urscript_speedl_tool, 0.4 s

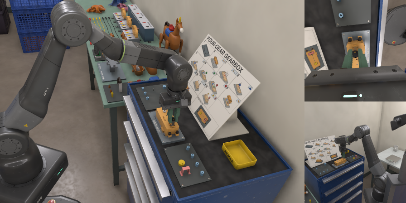R 122 683 758, 2 100 -1, -95 1 -30, 14. Base. Camera 771, 4 62 78, 100 -6 0

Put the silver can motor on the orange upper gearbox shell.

speedl(in_tool([-0.003, 0.005, 0.013, 0.06, 0.05, -0.02]), a=5)
rq_move(255)
set_base([0.000, 0.000, 0.000])
